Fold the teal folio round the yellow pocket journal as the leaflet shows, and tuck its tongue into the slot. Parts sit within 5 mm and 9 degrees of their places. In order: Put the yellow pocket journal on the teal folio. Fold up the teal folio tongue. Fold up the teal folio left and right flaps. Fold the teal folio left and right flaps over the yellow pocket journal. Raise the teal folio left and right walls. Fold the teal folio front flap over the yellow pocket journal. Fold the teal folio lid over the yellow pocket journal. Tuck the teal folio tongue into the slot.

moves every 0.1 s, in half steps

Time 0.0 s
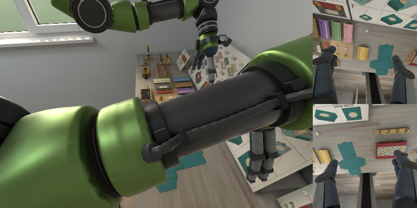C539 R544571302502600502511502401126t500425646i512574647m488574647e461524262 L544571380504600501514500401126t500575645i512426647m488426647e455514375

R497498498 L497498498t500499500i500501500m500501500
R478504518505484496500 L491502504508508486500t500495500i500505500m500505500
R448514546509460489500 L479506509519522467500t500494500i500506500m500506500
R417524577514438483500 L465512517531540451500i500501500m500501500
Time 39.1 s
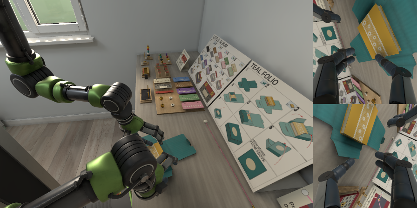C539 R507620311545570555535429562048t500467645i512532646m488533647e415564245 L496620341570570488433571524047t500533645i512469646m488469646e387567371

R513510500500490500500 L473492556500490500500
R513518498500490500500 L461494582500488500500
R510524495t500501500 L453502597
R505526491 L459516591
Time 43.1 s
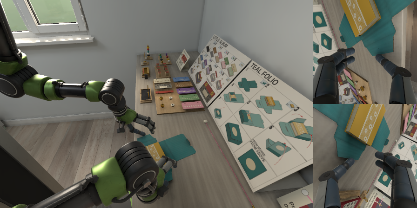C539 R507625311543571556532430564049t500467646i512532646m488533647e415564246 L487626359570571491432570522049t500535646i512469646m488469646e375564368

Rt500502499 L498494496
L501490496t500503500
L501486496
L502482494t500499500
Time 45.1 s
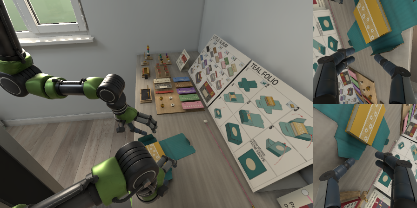C539 R507626311543570556533430563048t500468646i512532646m488533647e415564246 L489619353570570491432570522045t500531645i512469646m488469646e377565370

Lt500503501
hold
hold
R497494503t500500499 Lt500502500
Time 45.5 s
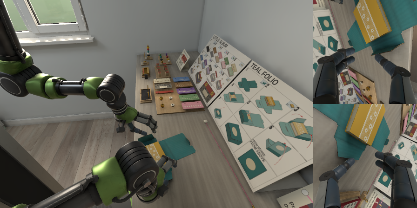C539 R507626311543570556533430563048t500467646i512532646m488533647e415564246 L489619353570570491432570522046t500532646i512469646m488469646e377565370

R496486505 L498502499t500503500
R496480507
R495478509
R494478513
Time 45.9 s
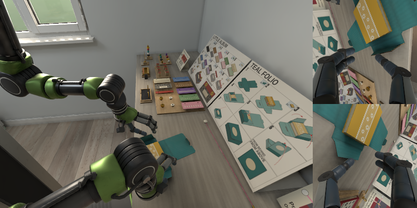C539 R506623312543571556533430563049t500466645i512532646m488533647e416564246 L489619353570570491432570522047t500533646i512469646m488469646e377565370

R493478518
R492480519
R490484521
R489486522
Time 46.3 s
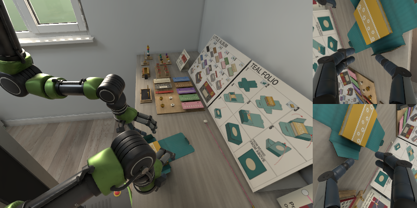C539 R505620315543571556533430563049t500466645i512532646m488533647e417564245 L489619353570571491432570522048t500534646i512469646m488469646e377565370

R490490523 Lt500501500
R490494523t500501500 L502502494
R489500522t500501500 L505504488
R490504521t500501501 L507506482t500499500
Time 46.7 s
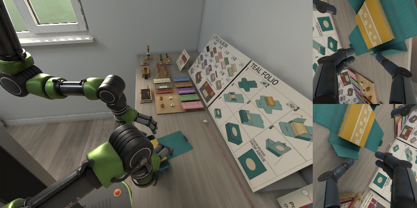C539 R504619318543571556533430563049t500466645i512532646m488533647e418565244 L490619353570571491432570522049t500535646i512469646m488469646e378565371

R490506521 L508506481
L506506484
hold
R497500503t500501500 Lt500499500
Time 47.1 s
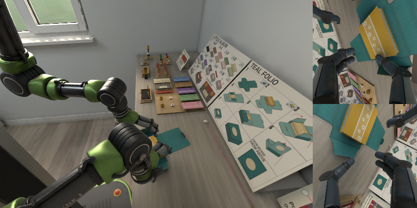C539 R503620321543570556533430563048t500467646i512532646m488533647e420565243 L491620350570570491432570522048t500534646i512469646m488469646e380566371

hold
hold
Rt500500499
hold
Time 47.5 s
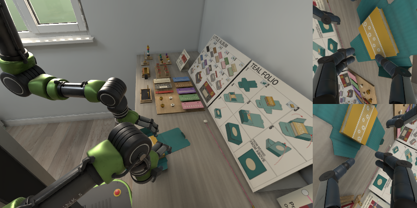C539 R503620321543570556533430563048t500467645i512532646m488533647e420565243 L491620350570570491432570522047t500533646i512469646m488469646e380566371

R501502498
R505508491 L498500499500510500500
R507518485500498500500 L497502497500518500500
R506526484 L497508497500520500500
R503532490 L497514497
